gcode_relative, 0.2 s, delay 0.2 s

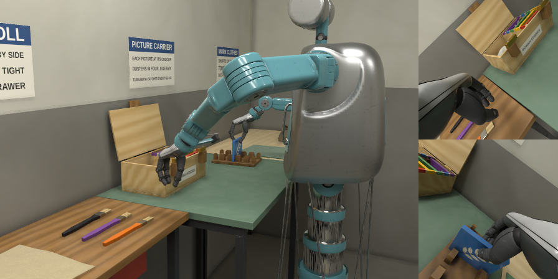R 431 -473 110, 11 13 -99, 99 -7 11, 17, tips 15 31 125, 21 63 126, 4 63 125. L 462 287 111, 6 -3 -100, -94 34 -7, 16, tips 15 -31 124, 21 -63 125, 4 -63 126. Base. Camera -2 1401 465, 29 -94 -18, -96 -29 1

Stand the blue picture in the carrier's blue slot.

T1 G91 G1 X0.0 Y0.0 Z0.0 A0.0 B0.0 C0.0 S6.5
T1 M100 (thumb) 0.0 1.8 -0.5
T1 M100 (index) 0.0 -1.4 -0.4
T1 M100 (middle) 0.0 -1.6 -0.4
T2 G91 G1 X0.0 Y0.0 Z0.0 A0.0 B0.0 C0.0 S16.6
